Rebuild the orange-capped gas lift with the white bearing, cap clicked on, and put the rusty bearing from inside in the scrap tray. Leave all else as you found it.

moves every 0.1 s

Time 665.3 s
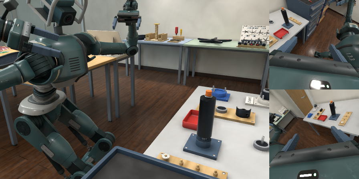C520 R441524422585536538529527408110e352566413 L490522535486547413401497514110e494562620

hold
B503500498
B512498493
B525497486
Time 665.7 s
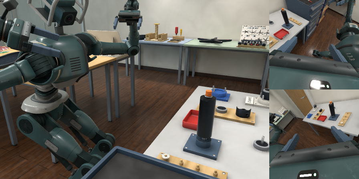C520 R442524420586536537528527408110e353566413 L492522533485547413401498516110e496562618

B538495479
B548493474
B555491469
B561490466
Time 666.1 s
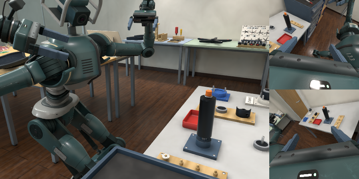C520 R452524409589536529520527406110e362566410 L512522517478547415403497524110e520562604

B565490463
B565490463
B562490464
B559491466
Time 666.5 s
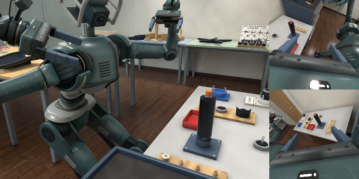C520 R464524393591536520510527404110e374566404 L535522494469548418406497534110e552562580

B552492470
B544494475
B533495482
B521497488
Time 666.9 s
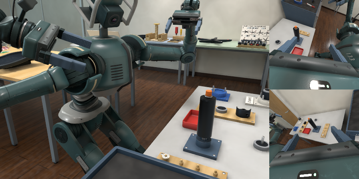C520 R471524382592536514504527404110e382566399 L548522479463548420409497540110e573562561

hold
hold
hold
R508499498499501502460 L505506495502496500470 B501500499
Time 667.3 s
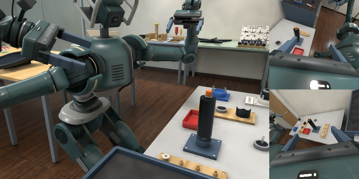C520 R471524382592536513503527404110e383566398 L549522478463548420408497540110e575562558

R519497495499501503460 L510513489504492500500
R533495494498502505460 L515519485505488500500
R542494494497503507460 L517522484506485500500
R551494497496503508460 L518524484507484500500
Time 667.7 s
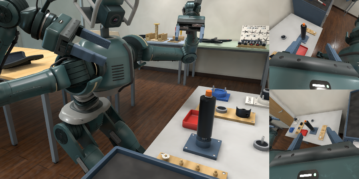C520 R486522379589544509498524403077e390558389 L555531471478554419403495522080e575562559

R556496500496503507460 L518525485507484500500
R556498504496504507461 L517525488507484500500
R555500508496504506500 L516525490507484499500
R555502513497503506500 L515525492507483499500
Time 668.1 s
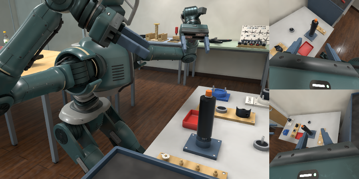C520 R510521381584554503491519402041e411549374 L562542466498563423400495498080e576561560

R554505517497503506500e559486481 L515525493507483500500
R551508520496503506500e554484488 L513525496507484500500
R550511523496503506500 L512526497507484500500
R547515525497503506500 L510525499507484500500
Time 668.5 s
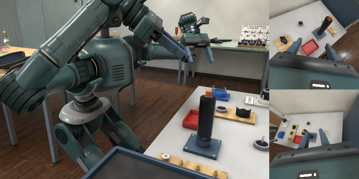C520 R532525389579562497485514402033e435543367 L568553464516571431403496474080e576560559

R545518528497503506500 L509524501507484500500
R541521531496503506500 L507522502506486499500
R538524533496503507500 L505518503505489499500
R534528534496503507500 L502510503503493500500
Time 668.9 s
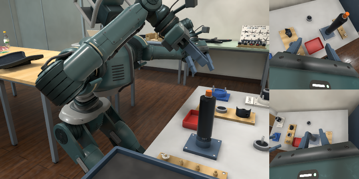C520 R550535402572569490480507402033e457538368 L570561465528576441410500456080e576560557

R531530534496503508500e544490514 L501503501
R524531533496503508500
R518529529497503507500 L500500500
R512525518498502505500
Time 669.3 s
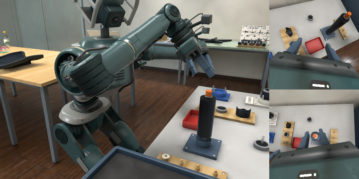C520 R560548415563576484475500403033e474535374 L570561465529576442411500455080e576560556

R507519506
R502510500
R500504499
hold
hold
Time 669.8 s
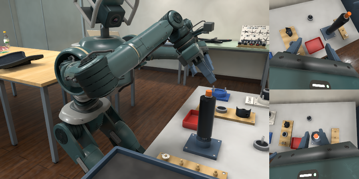C520 R561551415562577484475500403033e477537375 L570561465529576442411500455080e576560556

R500504500
R499508500
R499512499
R499515500
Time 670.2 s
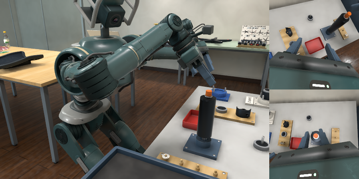C520 R560554415562576484475500403033e476538374 L570561465529576442411500455080e576560556

R500516500
R500514500
R499512500
R500510500
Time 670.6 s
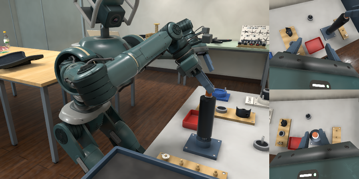C520 R560560415562577484475500403033e476541373 L570561465529576442411500455080e576560556

R500506500
hold
hold
hold
R500500499500500500467
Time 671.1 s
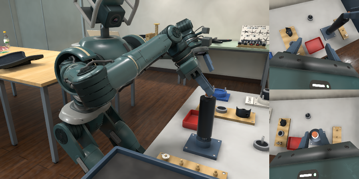C520 R560562415562576484475500403033e475542373 L570561465529576442411500455080e576560556

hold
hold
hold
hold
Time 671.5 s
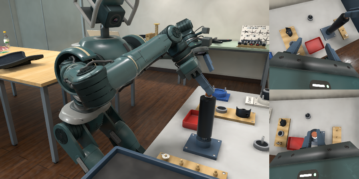C520 R560562415562576484475500403018e475542373 L570561465529576442411500455080e576560556

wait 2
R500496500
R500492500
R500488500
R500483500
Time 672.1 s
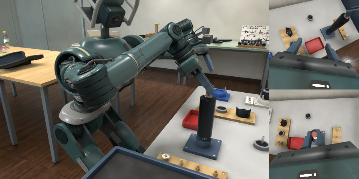C520 R560559415562576484475500403018e476541373 L570561465529576442411500455080e576560556

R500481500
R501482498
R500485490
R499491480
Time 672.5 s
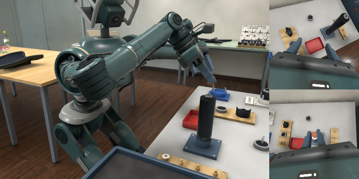C520 R560552412562576484475500403018e476538374 L570561465529576442411500455080e576560556

R498505467
R498516460
R497526458
R497532459e471517489
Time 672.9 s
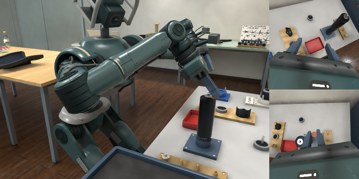C520 R559559396562576484475500403018e466544370 L570561465529576442410500455080e576560556

R497537462
R498540466
R498545471
R498546476
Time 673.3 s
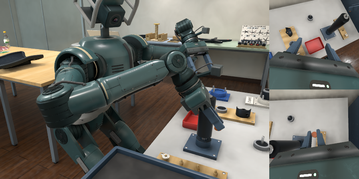C520 R558577382563576483475500403018e456552367 L570561465529576442410500455080e576560556

R498547483
R499547488
R499541493
R500533496
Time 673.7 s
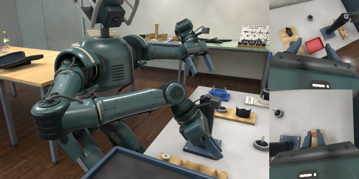C520 R558595377563576483474499403018e451559366 L570561465529576442411500455080e576560556

R500521499501499500500
R500513500
R499509500500500500500
R500507500
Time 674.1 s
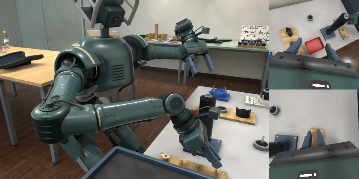C520 R558601377563576484475500403018e450561367 L570561465529576442411500455080e576560556

hold
hold
hold
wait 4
R502501499
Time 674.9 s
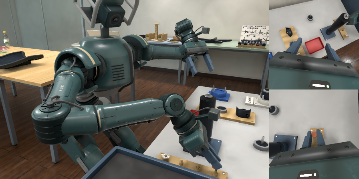C520 R558602377563576484475500403018e451562367 L570561465529576442411500455080e576560556

R502502498e502497500
R501505498
R500507499
R500509499
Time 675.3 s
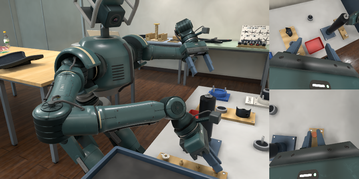C520 R558604376563576484475500403018e451562367 L570561465529576442410500455080e576560556

R500508500
hold
hold
R500503500
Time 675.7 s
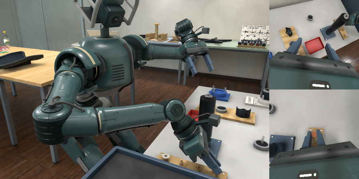C520 R558605376563576483475500403018e451562367 L570561465529576442411500455080e576560556

R501493500
R501492500
R501495499
hold
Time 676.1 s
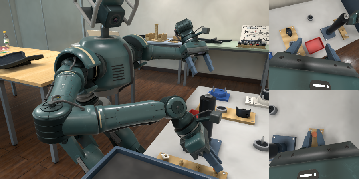C520 R559603376563576484475500403018e451562367 L570561465529576442411500455080e576560556

R500499500
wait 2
R500501500
R499502499
R499504499
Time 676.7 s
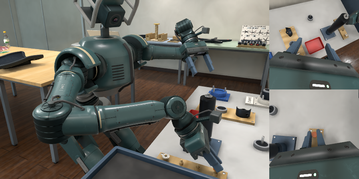C520 R558603376563576484475500403018e451562367 L570561465529576442411500455080e576560556

R500505500
R500506500
R500505500
R500503500
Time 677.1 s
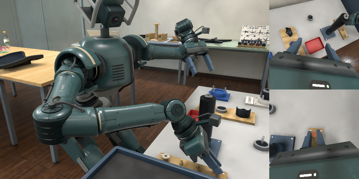C520 R558605376563576484475500403018e451562367 L570561465529576442411500455080e576560556

hold
hold
R500501500500500501520
hold
R500501500500500500500
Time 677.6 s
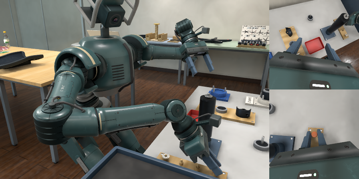C520 R558606376562577484475500403026e451562367 L570561465529576442411500455080e576560556

hold
hold
hold
R500498500
R500494500
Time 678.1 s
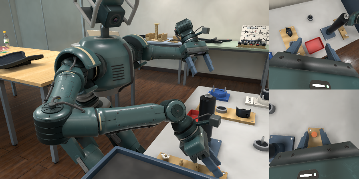C520 R558605376562576484475500403038e451562367 L570561465529576442411500455080e576560556

R500490500
R500486500
R500478501
R499466503
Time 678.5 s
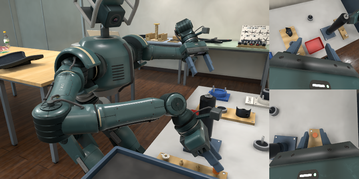C520 R558599376562576484475500403038e451561367 L570561465529576442411500455080e576560556

R496456506
R493454511e501482499
R492454517e503482499
R491454523e506481501
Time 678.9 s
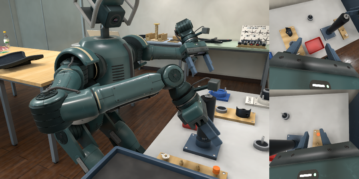C520 R556580381563576484475500403038e451554366 L570561465529576442411500455080e576560556

R492458529
R494461534
R498467537
R503469542
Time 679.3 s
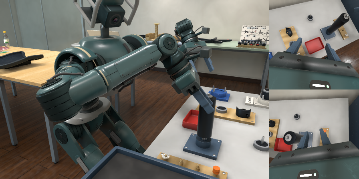C520 R553564395563576484475500403038e458547367 L570561465529576442411500455080e576560556

R508476542500501500500
R513483541
R515494534
R513504524
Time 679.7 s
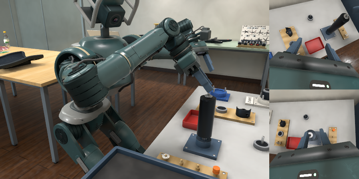C520 R558557412562577483474500403038e473541372 L570561465529576442411500455080e576560556

R509511514e511499505
R504514506
R501514501
R500513500
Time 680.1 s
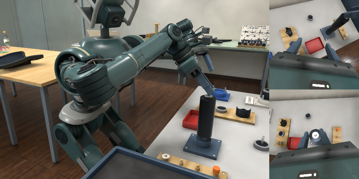C520 R561562415562577483474500403038e476542373 L570561465529576442411500455080e576560556

R500509500
R499505500
hold
hold
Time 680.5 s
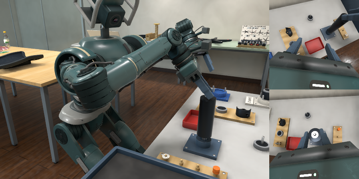C520 R560564415562577484474500403038e475543373 L570561465529576442410500455080e576560556

hold
R500500500500499500478
hold
R500500500500500500500
hold
